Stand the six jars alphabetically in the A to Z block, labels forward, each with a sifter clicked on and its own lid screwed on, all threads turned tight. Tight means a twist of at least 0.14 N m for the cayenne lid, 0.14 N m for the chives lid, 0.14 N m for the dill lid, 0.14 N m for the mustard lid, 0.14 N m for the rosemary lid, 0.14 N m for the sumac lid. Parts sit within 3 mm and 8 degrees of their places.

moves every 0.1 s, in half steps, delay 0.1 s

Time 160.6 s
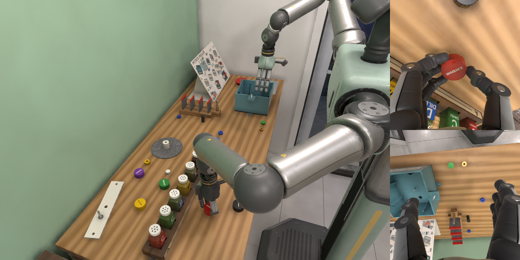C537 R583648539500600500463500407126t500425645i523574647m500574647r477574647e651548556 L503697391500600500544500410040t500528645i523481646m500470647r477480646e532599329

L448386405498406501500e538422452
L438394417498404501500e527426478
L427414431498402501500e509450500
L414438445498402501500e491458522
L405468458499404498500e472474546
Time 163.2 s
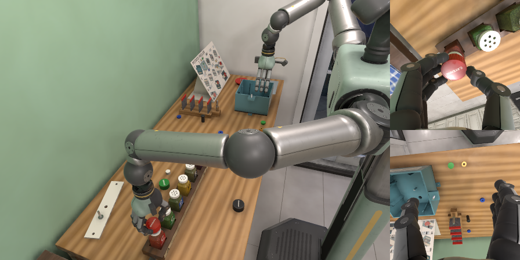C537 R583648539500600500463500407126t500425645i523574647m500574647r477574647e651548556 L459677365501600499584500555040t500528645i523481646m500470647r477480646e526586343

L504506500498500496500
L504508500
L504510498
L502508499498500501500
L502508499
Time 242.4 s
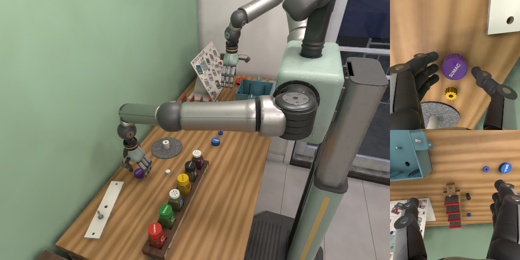C537 R542648555500600500463500407126t500425645i523574647m500574647r477574647e611548572 L425707451500600500404500529058t500539645i523464646m500463647r477463647e481607410

hold
hold
hold
L503500496
hold
hold
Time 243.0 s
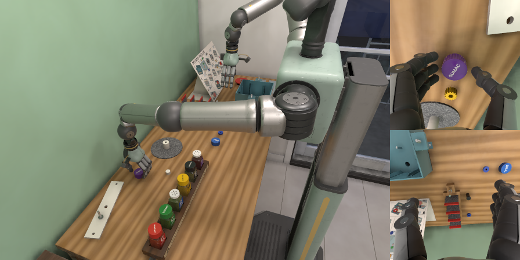C537 R542648555500600500463500407126t500425645i523574647m500574647r477574647e611548572 L425707451500600500404500529058t500539645i523464646m500463647r477463647e481607409

L503498496
hold
Lt500498500i500502500m500502500r500502500
Lt500495500i500505500m500505500r500505500
Lt500492500i500509500m500509500r500509500
Lt500489500i500511500m500511500r500511500
Lt500488500i500512500m500512500r500512500
Lt500489500i500510500m500511500r500510500
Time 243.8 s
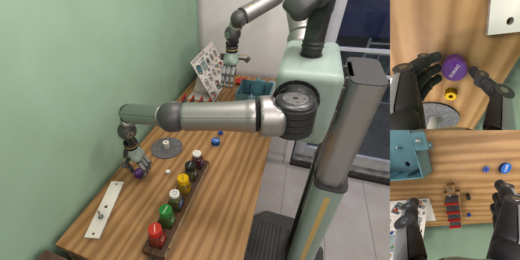C537 R543648555500600500463500407126t500425645i523574647m500574647r477574647e611548572 L425707451500600500404500529042t500531645i523473647m500471647r477472647e481607409

Lt500502500i500505500m500500499r500505500
Lt500498500i500500499m500504499r500500499
Lt500493498i500501499m500507498r500501499
Lt500486496i500503499m500509498r500504499
L505496497500498500500t500485496i500505499m500510498r500505499
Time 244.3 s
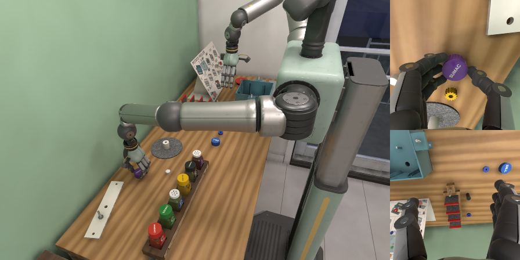C537 R543648555500600500463500407126t500425645i523574647m500574647r477574647e611548572 L425707451500600500404500529041t500530645i523479646m500471647r477479646e481607409

L514484497500486500500m500511498r500505499
L526464498500472500500m500512497
L547434501500448500500m500513497
L568406502500424500500e492440435
L580390502498410501500e496436439
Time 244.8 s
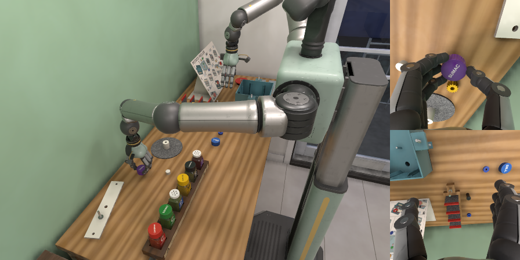C537 R542648555500600500463500407126t500425645i523574647m500574647r477574647e611548572 L433697451500600500400500499040t500528645i523481646m500470647r477480646e479598397

L587392503498406501500e501456448
L583416505499406498500e504456464
L579440505501406497500e507446479
L579466505499408498500e507454487
L581486504499410498500e505468493
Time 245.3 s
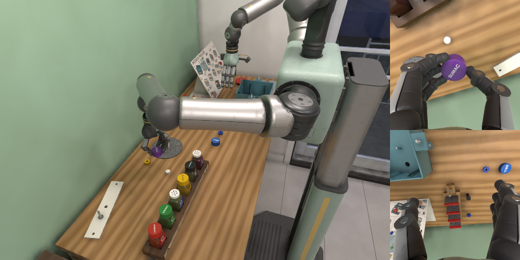C537 R543648555500600500463500407126t500425645i523574647m500574647r477574647e611548572 L454674453499600501437500423040t500528645i523481646m500470647r477480646e480584386

L582498503499408498500e504480498
L578500503499410498500e503484501
L578500503500408500500e502492504
L581498504500408500500e499502503
L579498505500410500500e501488506
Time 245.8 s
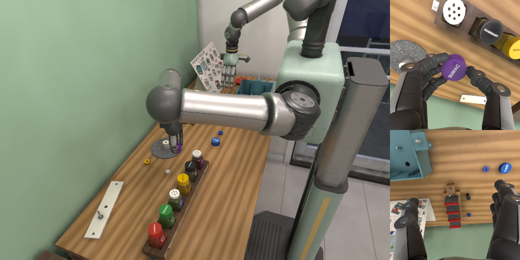C537 R543648555500600500463500407126t500425645i523574647m500574647r477574647e611548572 L476674455499600500517500401040t500528645i523481646m500470647r477480646e480581385

L576500504500412500500e507462519
L569504503500420500500e510454524
L550512502502442499500e505480520
L530518498502464499500
L513512498499484498500
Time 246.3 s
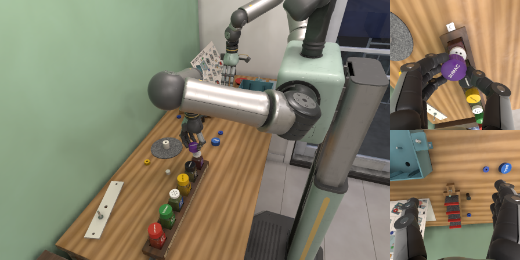C537 R543648555500600500463500407126t500425645i523574647m500574647r477574647e611548572 L493675456499600500575501434040t500528645i523481646m500470647r477480646e482575390

hold
hold
hold
hold
L503504496
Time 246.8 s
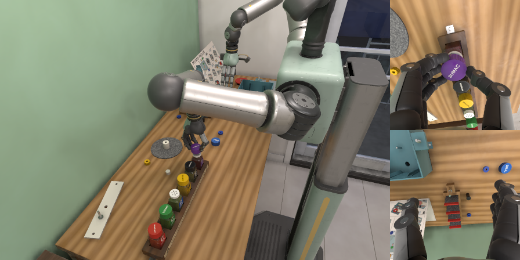C537 R543648555500600500463500407126t500425645i523574647m500574647r477574647e611548572 L494677456500600499578500437040t500528645i523481646m500470647r477480646e482575391

L503508496
L503508496
L501508497
L503508496
L503508496
